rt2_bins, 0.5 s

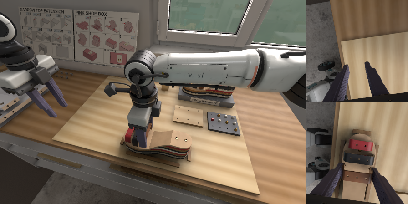R 387 84 83, 0 0 -100, 100 -6 0, 71. L 387 399 151, 0 0 -100, 100 -6 0, 40. Base. Camera 150 15 481, 70 13 -70, 19 -98 0

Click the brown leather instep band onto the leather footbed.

0 128 128 123 128 128 128 134 128 128 128 128 128 128 176 128 128 128
